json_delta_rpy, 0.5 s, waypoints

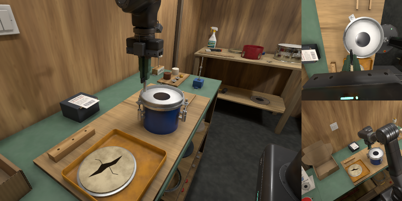R 579 -28 1032, 0 0 -100, -99 -16 0, 7. Base. Camera 269 395 1230, 48 -72 -49, -82 -57 2

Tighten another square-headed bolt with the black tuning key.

{"arm": {"position": {"x": -1.9, "y": 37.3, "z": -2.9}, "rotation": {"roll": 0.2, "pitch": -0.1, "yaw": 45.7}, "grip": 0.00}}
